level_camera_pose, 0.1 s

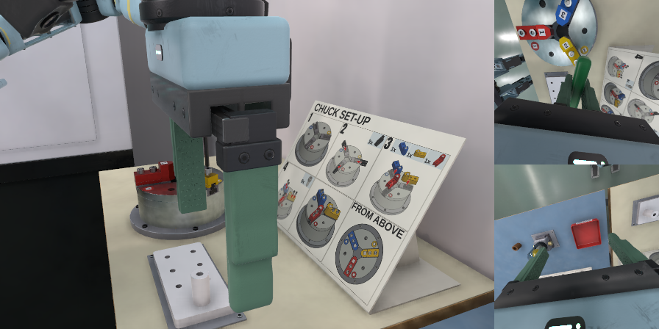R -23 113 217, 0 100 0, -36 0 93, 110. L -96 150 824, 1 100 0, 99 -1 12, 17. Base. Camera 413, -1 31 95, 100 2 0
R494528304500600500464500593110 L476538456501600500599499512017 B500500500

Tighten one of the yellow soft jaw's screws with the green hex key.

L476538456501600500599499512000
